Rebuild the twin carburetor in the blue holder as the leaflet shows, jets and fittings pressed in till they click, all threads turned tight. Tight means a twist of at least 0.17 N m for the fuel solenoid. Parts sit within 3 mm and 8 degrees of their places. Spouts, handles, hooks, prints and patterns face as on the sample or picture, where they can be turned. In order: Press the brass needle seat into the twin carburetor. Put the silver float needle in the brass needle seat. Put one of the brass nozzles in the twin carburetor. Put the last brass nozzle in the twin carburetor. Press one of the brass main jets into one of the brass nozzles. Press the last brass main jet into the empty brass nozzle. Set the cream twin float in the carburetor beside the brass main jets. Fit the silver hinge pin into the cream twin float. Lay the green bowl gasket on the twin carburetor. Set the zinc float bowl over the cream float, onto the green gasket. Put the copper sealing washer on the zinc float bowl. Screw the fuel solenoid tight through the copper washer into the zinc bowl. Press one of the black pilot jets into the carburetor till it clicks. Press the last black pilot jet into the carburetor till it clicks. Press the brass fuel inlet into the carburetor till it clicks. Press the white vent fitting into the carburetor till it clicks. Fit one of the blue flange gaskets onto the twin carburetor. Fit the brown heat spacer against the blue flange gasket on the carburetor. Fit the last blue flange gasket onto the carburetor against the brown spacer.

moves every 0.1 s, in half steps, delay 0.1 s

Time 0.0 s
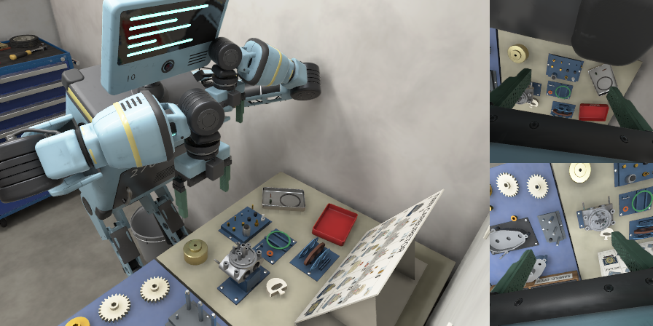C535 R480630401500600501567500574110e410587370 L487629480501600500567499574110e548604515

hold
L509494490e498494504
L527486475498500498500e499486516
L546476454494500494500e495472524
L563466437494500492500e491460526
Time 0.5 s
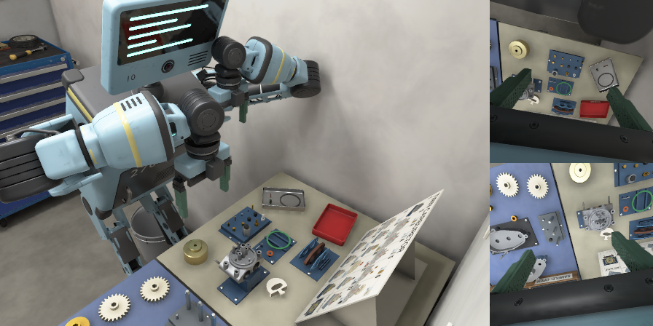C535 R480630401500600501567500574110e410587371 L491627476502600500567499574110e548603517

L574460428492500492500e483450525
L576458426492500492500e481448521
L578458424492500490500e478452507
L578458424492500490500e478458493
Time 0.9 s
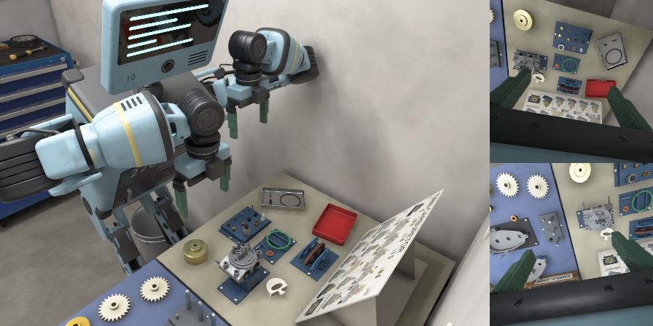C535 R480630401500600501567500574110e410587371 L508617458508600494568499574110e544591522

L578458424492500490500e481472479
L576458424492500490500e484484467
L576460424492500490500e484488457
L576458424492500490500e480486453
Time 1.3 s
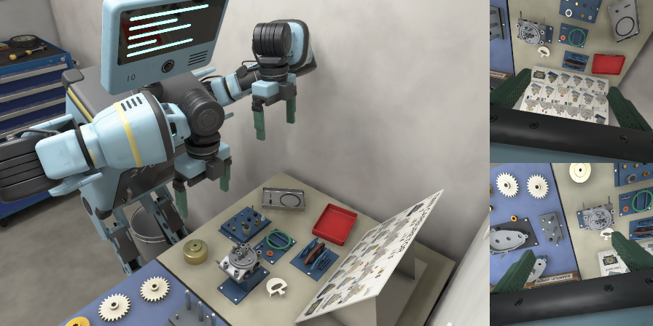C535 R480630401500600501567500574110e410587371 L525609442513599489567499574110e540586515

L576458424492500490500
L576458424491500488500
L574460426491500488500
L572460428492500490500
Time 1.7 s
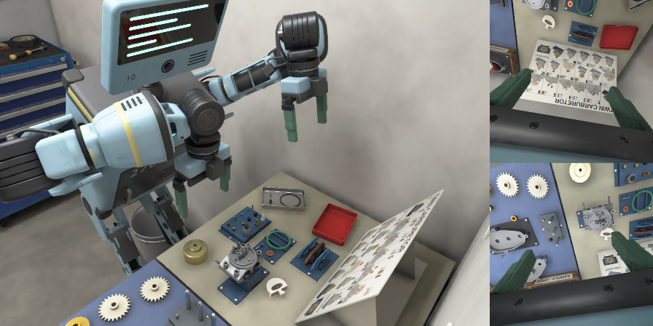C535 R480630401500600501567500574110e410587371 L541600426519597484567499574110e534583503

L561466437492500492500
L546474452494500492500
L529484471
L511492485
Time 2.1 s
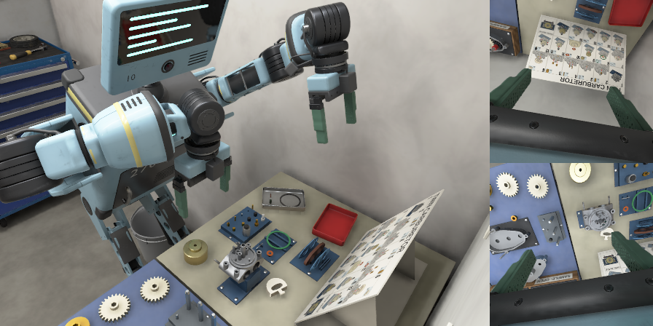C535 R480630400500600501567500574110e410587371 L551594415523595480567499574110e525582491

hold
L500500500
hold
B500502500
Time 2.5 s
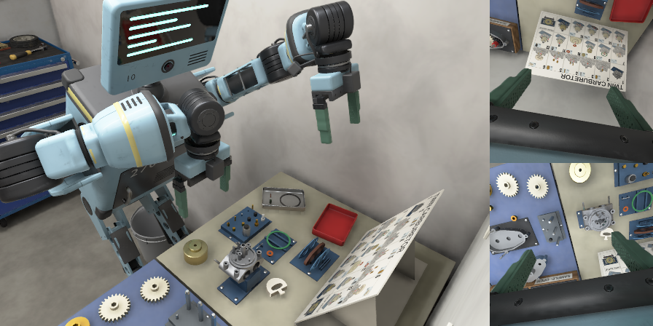C535 R480630401500600501567500574110e410587371 L551594415523595480567499574110e525581491

B501508500
B502516500
B503523500
B503528500
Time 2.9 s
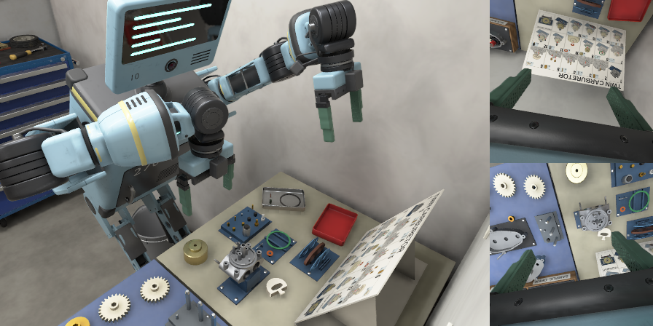C535 R484630404500600501567499574110e415587374 L555594418523595480567499574110e529581495

B504531500
B504531500
B503527500
B502522500
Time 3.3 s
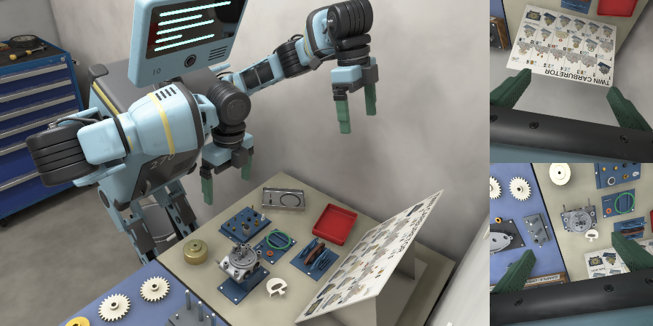C535 R495630413500600501567500574110e424587383 L566594427523595480567499574110e539581504

B502515500
L496498496
hold
hold
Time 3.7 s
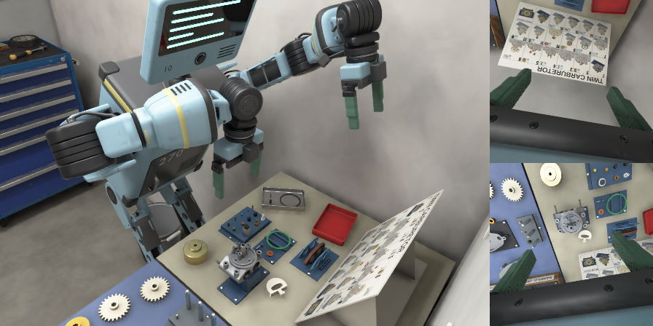C535 R498630416500600501567500574110e428587386 L569594430523595480567499574110e542581506

hold
hold
hold
hold
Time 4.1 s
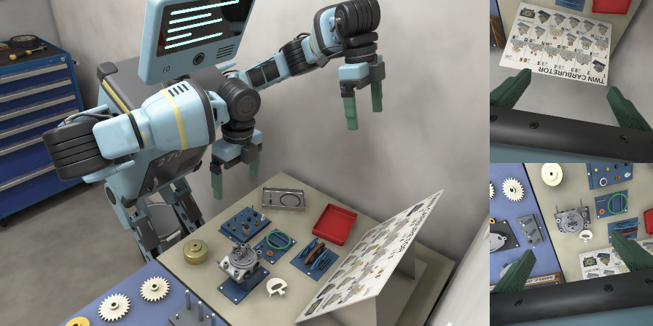C535 R497630416500600501567500574110e427587385 L568594430523595480567499574110e542581506

hold
hold
hold
R499520512500512502460
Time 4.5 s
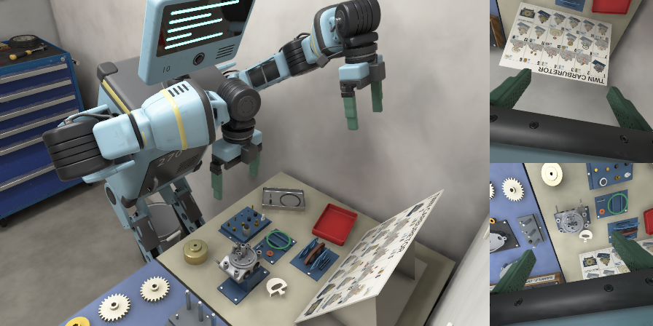C535 R497630415500600501567500574110e427587385 L568594430523595480567499574110e542581506

R495544526502526502460
R492570542504538502460
R491584553506548504460e512512497
R489592557506554504460e516512499
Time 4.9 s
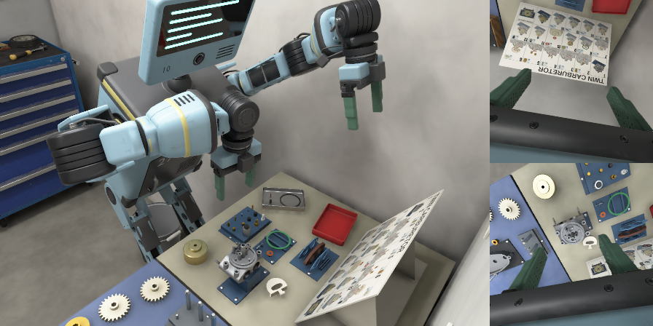C535 R496641422498600503582500558069e429589385 L568594430523595480567499574110e542581506

R489594559506556502460e520514501
R491594559506556502466e524518501
R491592559508554502500e528520503
R491594559508554500500e532520504
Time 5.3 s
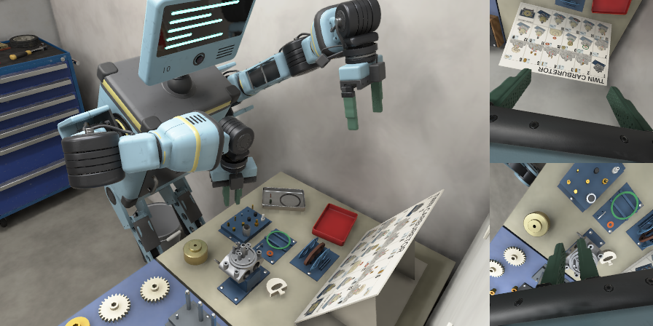C535 R494661435498600508598500520013e433592385 L568594430523595480567499574110e542582506

R493594558508556498500e536520508
R493592558508556498500e541520512
R491592557508554498500
R493586550506550498500
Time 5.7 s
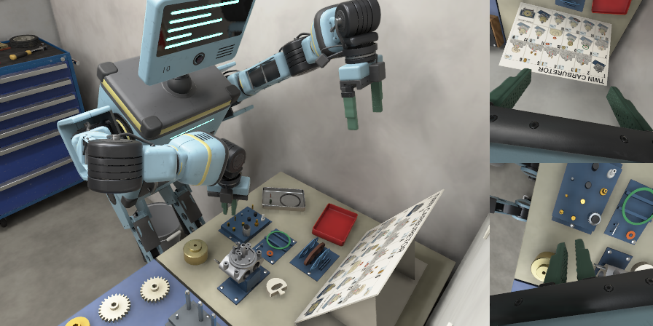C535 R492684449504599514597500475013e444598388 L568594430523595480567499574110e542581506

R494580544506544498500
R497564528504528498500
R499546512502514498500e522520509
R500524502
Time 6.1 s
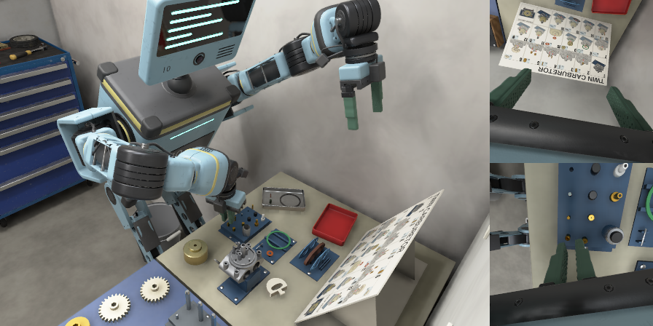C535 R491698456508598516589500454013e452604391 L568594430523595480567499574110e542581506

hold
hold
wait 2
R496508500
R492514500
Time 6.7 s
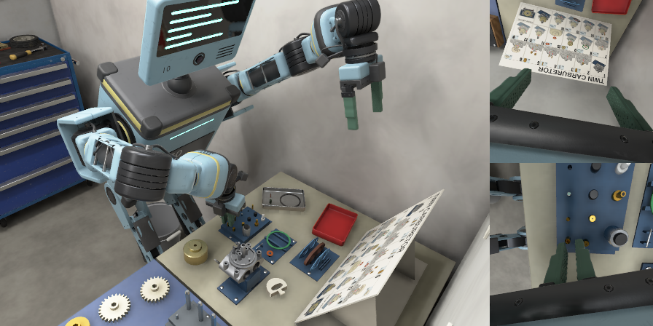C535 R491699456508598516589500454013e452604391 L568594430523595480567499574110e542581506

R494516500
R498514500
hold
hold
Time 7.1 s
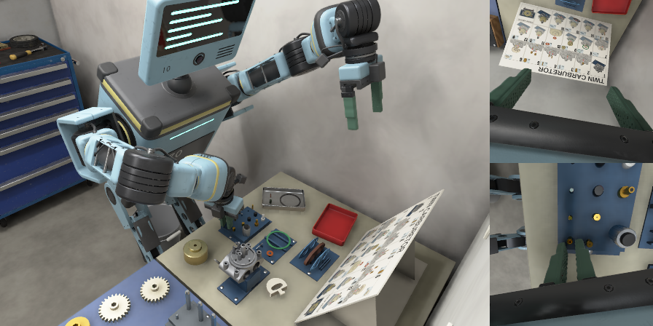C535 R489702456508598516589500454013e453606391 L568594430523595480567499574110e542581506

R500500500
R500500500500500502495
hold
hold
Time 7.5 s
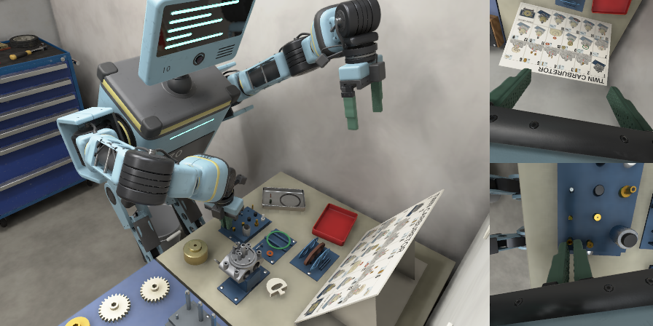C535 R489702456507598516589501454008e453606391 L568594430523595480567499574110e542581506

hold
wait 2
R500482498500502498500
R502462492502508498500
R506450470506526496500
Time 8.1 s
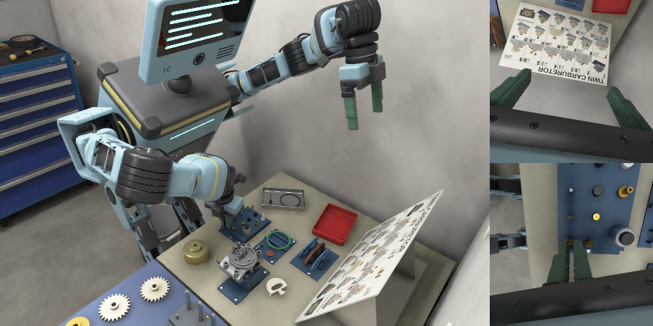C535 R490698456509598516588500452008e451604390 L568594430523595480567499574110e542581506

R509446447510546493500e428470464
R511444431511558489500e412470460
R512446423511564487500e406474463
R512446421511568485500
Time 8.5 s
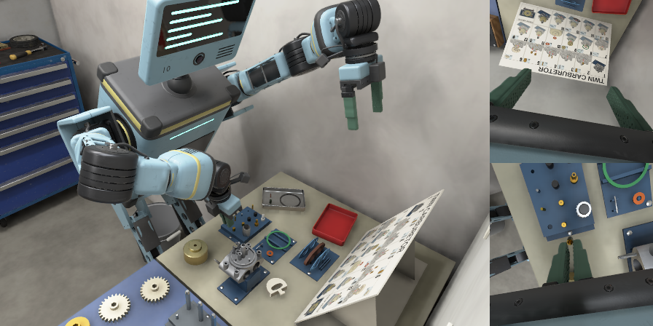C535 R492687442522596517562500421008e433598382 L568594429523595480567499574110e542581506

R514444419509568486500
R512446417505566486500e419508474
R512448417503566484500
R512462419501564484500
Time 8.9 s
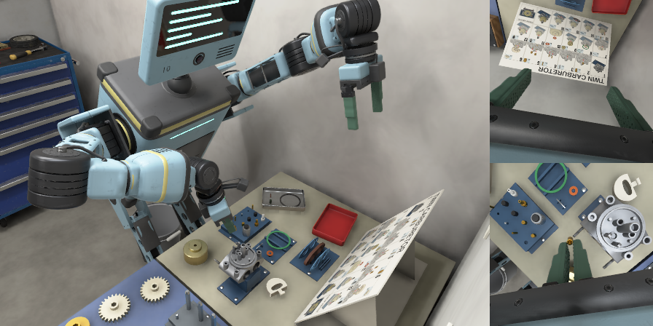C535 R495675424539592506516500401008e415598377 L568594429523595480567499574110e542581506

R512478425501560484500
R507504450499540490500
R503522474498520494500
R501520490498508498500
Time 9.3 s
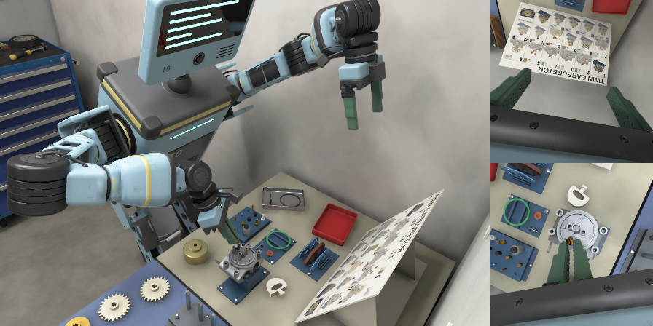C535 R496675413546588493485500401008e411601375 L568594430523595480567499574110e542581506

hold
hold
hold
R500502500
R502506500502498500500
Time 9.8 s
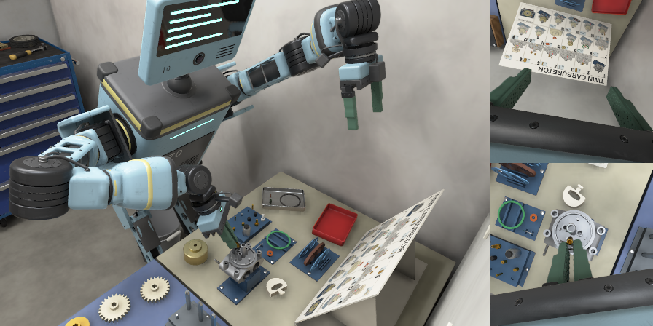C535 R496676412546588492484500401008e411601375 L568594430523595480567499574110e542581506

R502508500502496500500
R502508500502496500500
R502506500502492500500
R500508500502486500500e494500500
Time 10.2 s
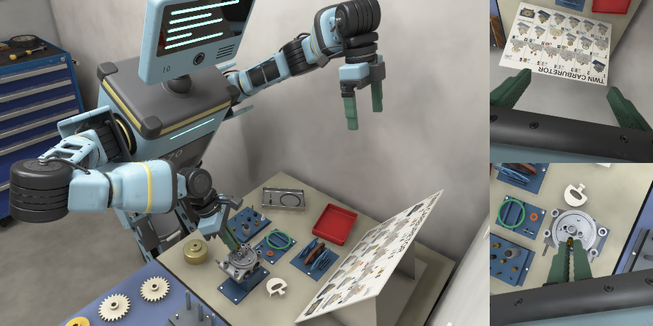C535 R497678412546589495488501401008e411603375 L568594430523595480567499574110e542581506

R500506500500480502500
R500504500500476502500
R500504500500476506500
R500506500499480510500
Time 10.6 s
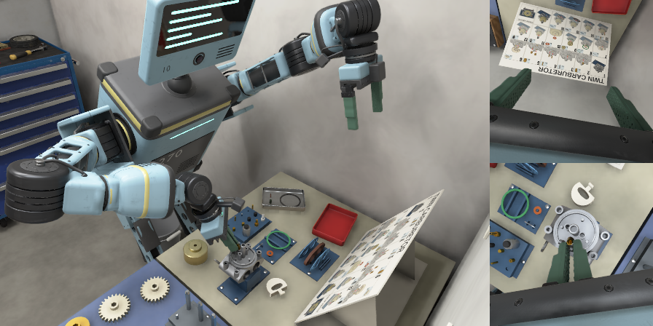C535 R497679412545589503504502400008e409603375 L568594430523595480567499574110e542581506

R500504502497484516500
R502504502497486520500
R502502500497490520500
R502502500495494520500
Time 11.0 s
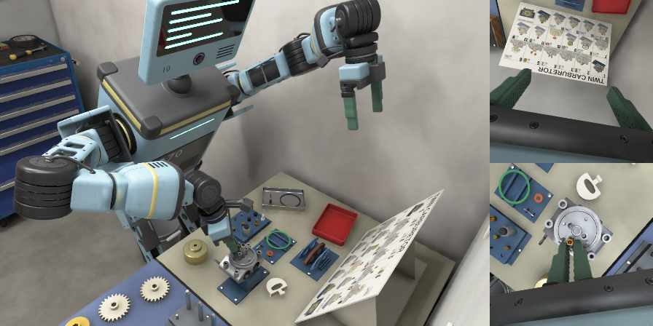C535 R497679413534594506514501401008e413601376 L568594430523595480567499574110e542581506

R502504500495496516500
R502504502498496508500
R502506500500498502500
R502508500
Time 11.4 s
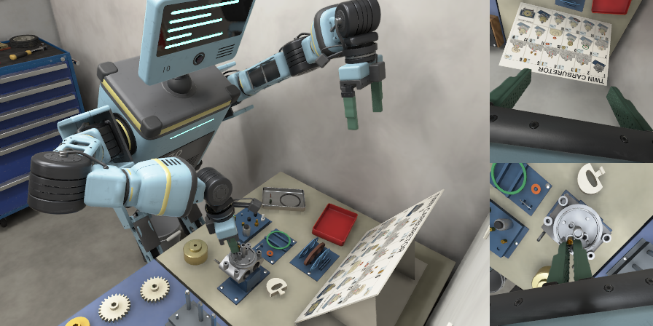C535 R497680413524597504517500402008e419600377 L568594430523595480567499574110e542581506

R502510500500500498500
R502512502500500496500
R502510500
hold
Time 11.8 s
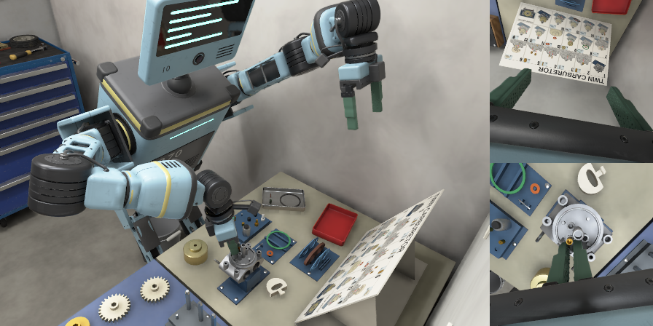C535 R497682413526597504518500402008e419601377 L568594429523595480567499574110e542581506

hold
hold
R500500500500500500500
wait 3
R502500500500500500504
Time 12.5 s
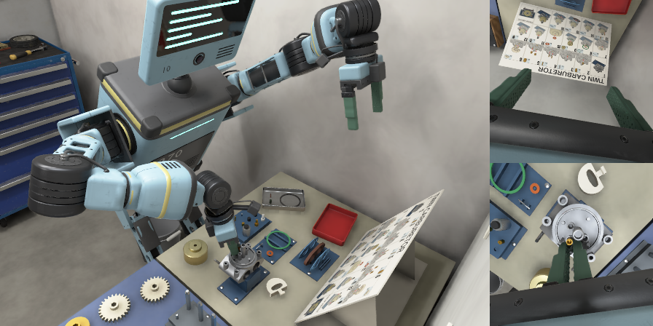C535 R497682413525597504518500402007e419601377 L568594430523595480567499574110e542581506

hold
hold
R500496500502500496500
R498490500502502494500
R498480500500500504500
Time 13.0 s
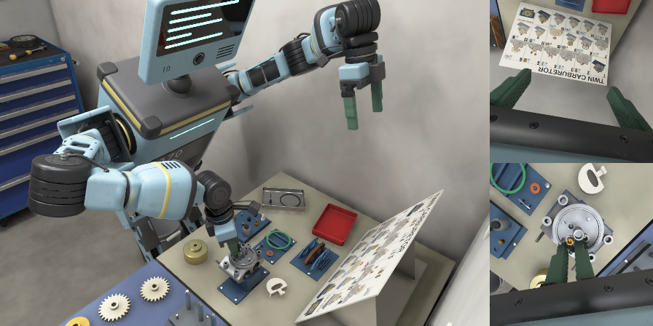C535 R497682413527596505518500402011e418601376 L568594430523595480567499574110e542581506

R498474500499496518508
R500462500495490528500
R502454500494484532500
R508462496493466526500
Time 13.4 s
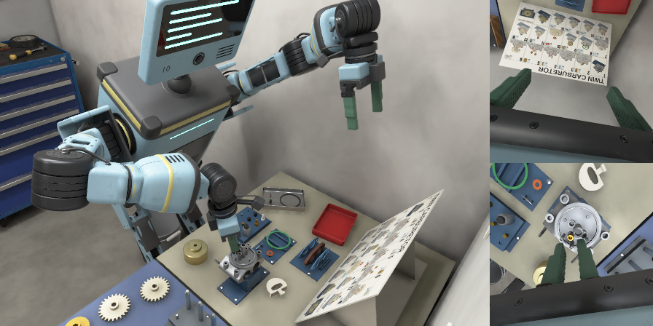C535 R497676412516599504521501402019e422598378 L568594430523595480567499574110e542581506

R513482489495446516500
R517496485496436508500e524508505
R517500483496434504500e518508503
R515508487498448502500e516512501
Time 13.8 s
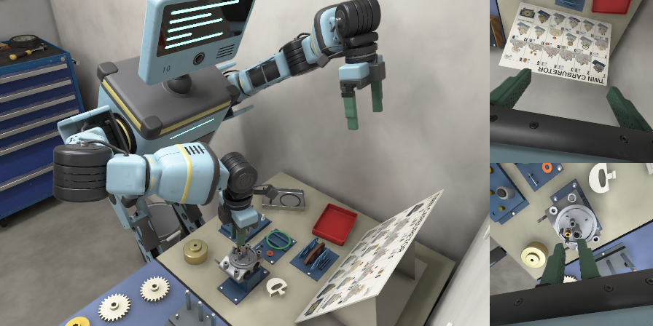C535 R499671410501600503553502415019e429597381 L568594429523595480567499574110e542581506

R510516492498468502500
R504524496498484502500
R500528498
R500520500
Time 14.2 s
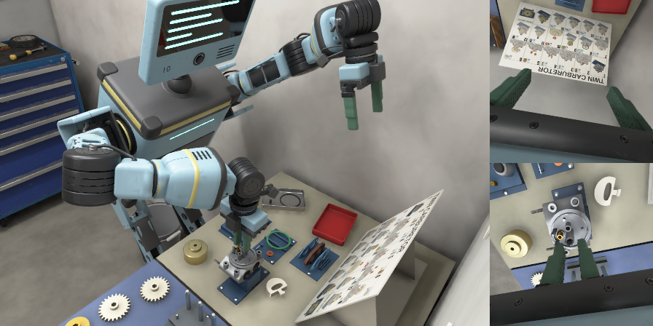C535 R501674408499600501574502433019e432599381 L568594430523595480567499574110e542581506

hold
hold
hold
R502504502
R504508504500502498500
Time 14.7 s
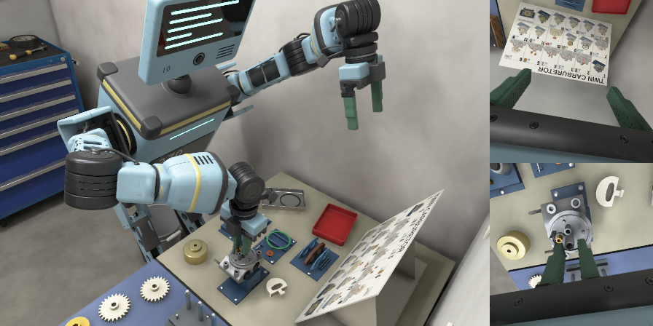C535 R501677409499600501574501433019e433601381 L568594430523595480567499574110e542581506

R502510502
R500510500
R500510500
R500512500
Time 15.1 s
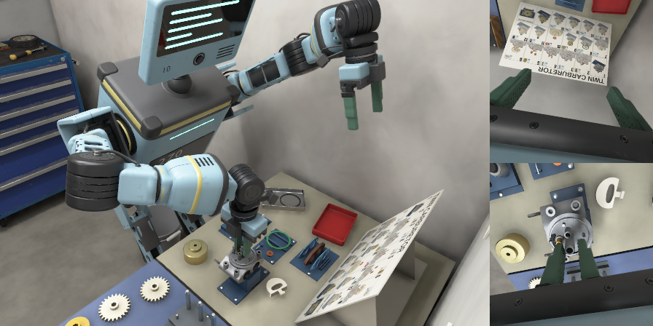C535 R502678409500600501574501433019e433601381 L568594430523595480567499574110e542581506

R500512500
R502510500
R502514500
R502518502
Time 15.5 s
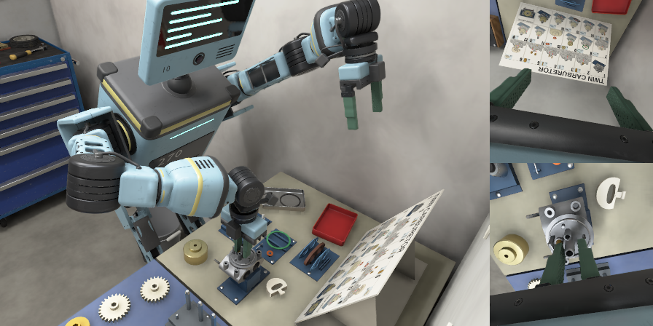C535 R502680409500600501574501433020e433602381 L568594430523595480567499574110e542581506

R502524500
R502528500
R502530500
R502528500498500500500
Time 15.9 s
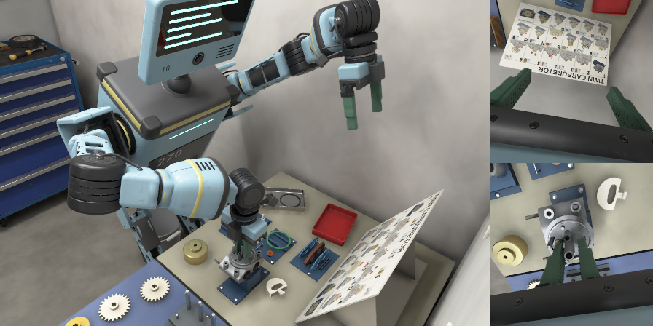C535 R502681409500600501574501433020e434603381 L568594430523595480567499574110e542581506

R500530500
hold
hold
hold
R502506500
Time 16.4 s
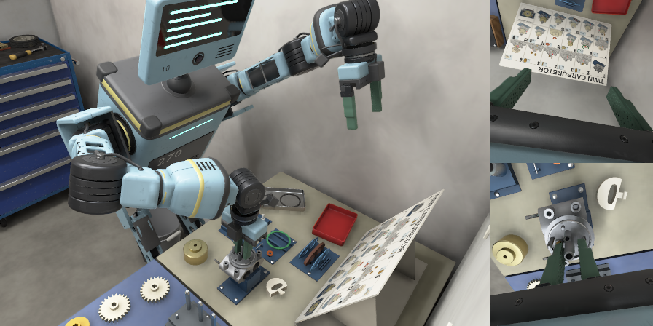C535 R502681409499600501574501433020e434603381 L568594430523595480567499574110e542582506

R502482500
R502454502e492474506
R500436506498504498500e491462510
R498448530496518502500e507460520
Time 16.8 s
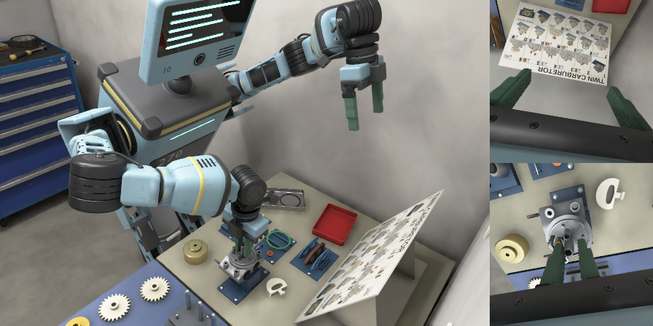C535 R502677409499600501574501433019e434601381 L569594429523595480567499574110e542582506

R499472556492534508493
R498506582491548512500
R497532598491558514500
R495544602491560516500
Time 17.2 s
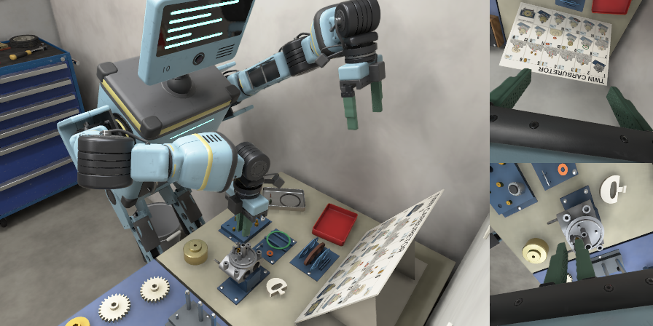C535 R502672423492600496552501415012e444593390 L568594430523595480567499574110e542581506

R495546604493560516500e581500564
R495548604495560516500e577510564
R495548604497560516500e569520559
R495548606501560518500e565530557
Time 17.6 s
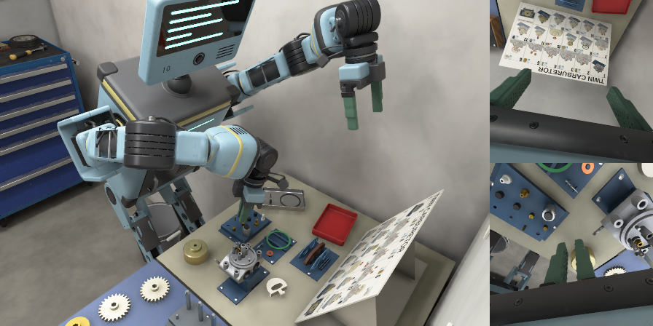C535 R501680442479598497516500401012e457594401 L568594430523595480567499574110e542581506

R497548604503560518500
R499548594503552516500
R498548576503542512500
R498546546502526506500
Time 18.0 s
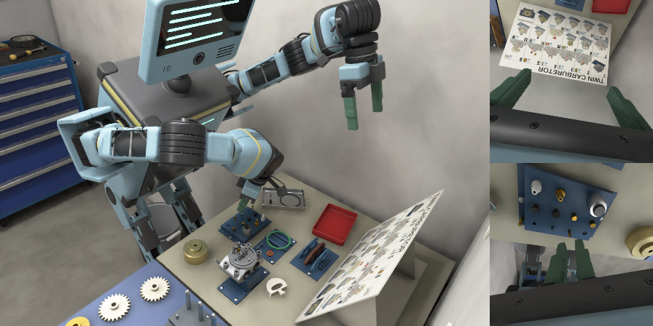C535 R500690465467594509474500403012e470601412 L568594430523595480567499574110e542581506

R499540518502512502500
R500524504
R502510500
hold
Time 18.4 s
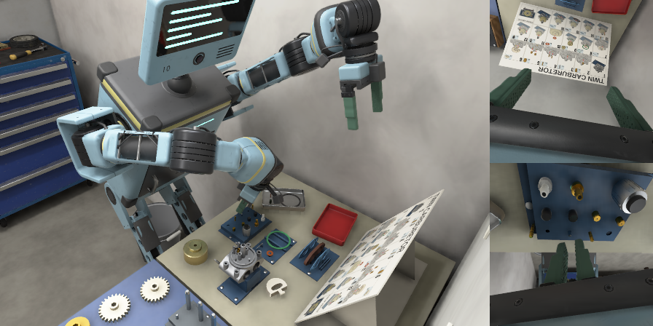C535 R499698471465593514462500408012e473607415 L568594429523595480567499574110e542581506

hold
R500508498
R500516498
R500518498
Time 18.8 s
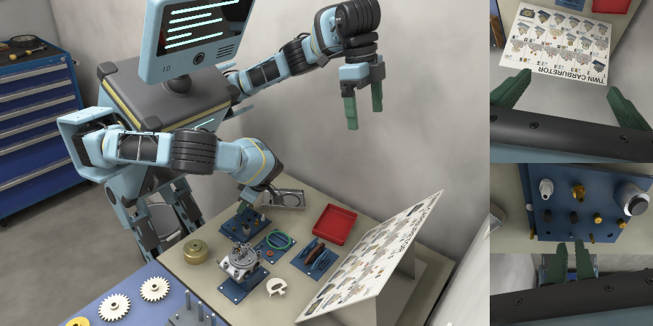C535 R500700471465593514462500407012e474608415 L568594430523595480567499574110e542581506

R500514500
R500508500
hold
hold
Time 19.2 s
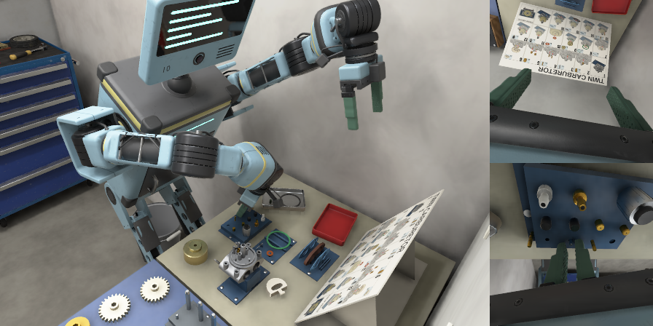C535 R500702471465593514462500407012e474609415 L568594430523595480567499574110e542581506

R500500500500500500487
hold
hold
hold
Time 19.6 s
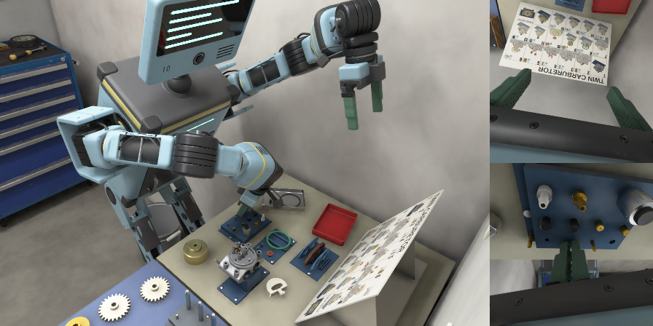C535 R500702471465593514462500407003e474609415 L568594430523595480567499574110e542581506

hold
hold
R500480498
R500460494
R499450474500504500500
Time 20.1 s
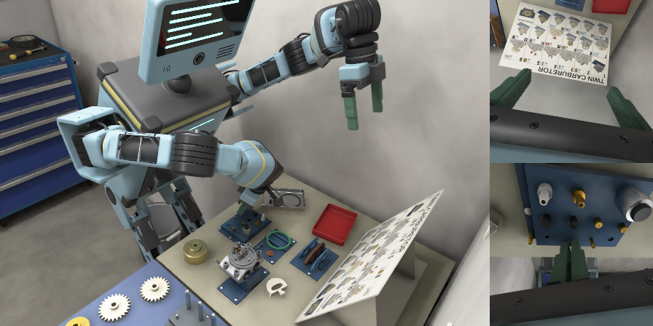C535 R500699470465593514462500407003e474608415 L568594430523595480567499574110e542581506

R498450452502510500500
R496452430502514500500
R496454416500514500500e449470449
R497456408500516502500e445470451
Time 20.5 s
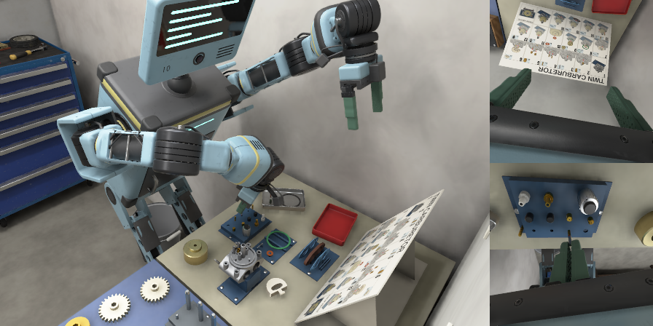C535 R499689459467593517455501411003e467602407 L568594429523595480567499574110e542581506

R497456408500516502500
R497456410500516502500
R495456410500516500500
R495456410500516500500
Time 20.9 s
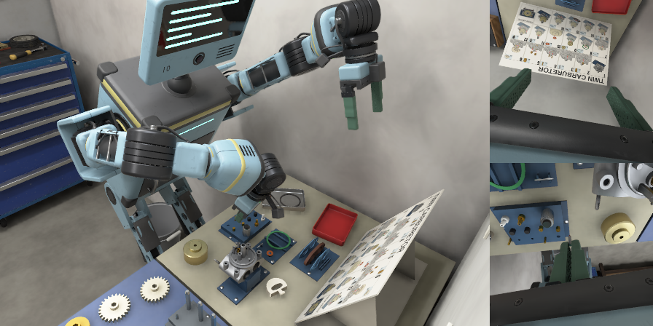C535 R499680439469592521445501417003e455597397 L568594430523595480567499574110e542581506

R497456410500516500500
R498458412500514500500
R498466420500514502500
R499492446500510502500
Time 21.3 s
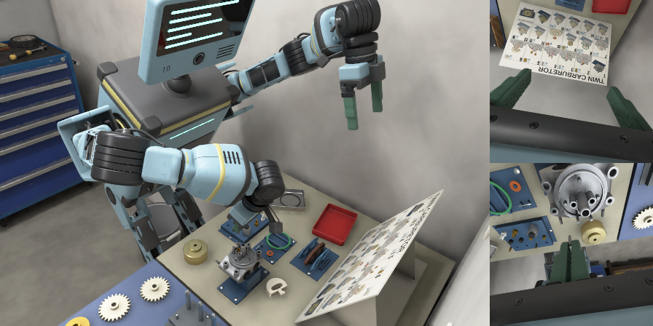C535 R498670418471592526434501425003e442594388 L568594430523595480567499574110e542581506

R499516472
R499518490
hold
R500500500
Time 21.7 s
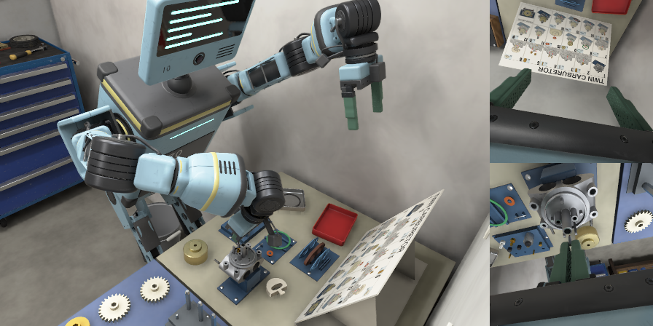C535 R498672414471592526433500426003e441596387 L568594429523595480567499574110e542581506

hold
hold
R500506500
R500510500
R500512500
